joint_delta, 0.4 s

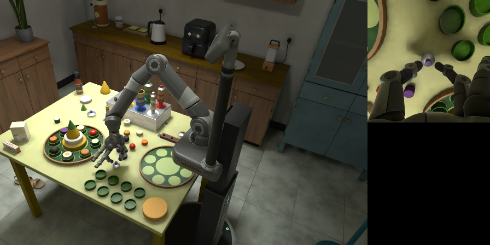R joints 5 47 30 111 -39 37 -26, 515 198 911, -6 10 -99, 51 86 6, 30, tips 0 -28 176, 30 123 158, 0 25 178, -30 125 157. Torso joints 871. Base. Camera -352 1101 2133, 35 -72 -60, -87 -49 8

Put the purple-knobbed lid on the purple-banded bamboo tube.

R486524482494493475516488t500506500i500501498m500493500r500499500 B500500500
